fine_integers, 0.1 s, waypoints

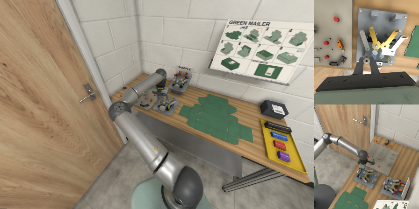R 585 -124 72, 0 0 -100, -62 -78 0, 19. Base. Head -21 44. Camera 9 120 627, 67 -26 -69, -36 -93 0
58519,-12442,7176,29671,-10320,12,1861,0,0,0,-3647,7665

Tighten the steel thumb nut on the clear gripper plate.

58633,-12441,7238,29733,-10138,16,2861,-4,10,8,-3621,7653
